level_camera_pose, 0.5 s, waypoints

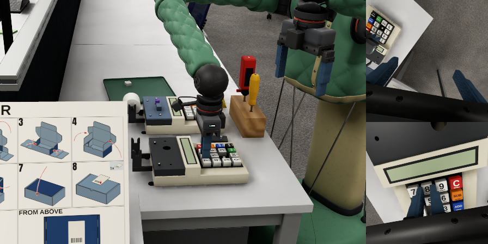R 94 648 1183, 0 100 0, -15 0 99, 13. L 269 356 987, 0 100 0, 55 0 -84, 110. Base. Camera 711, 2 43 90, 100 -5 0
R524662546500600500485500599013 L567589497500600500555500416110 B500500500

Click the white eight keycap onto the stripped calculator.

R523658547500600500485500599013 L567590496500600500555500416110
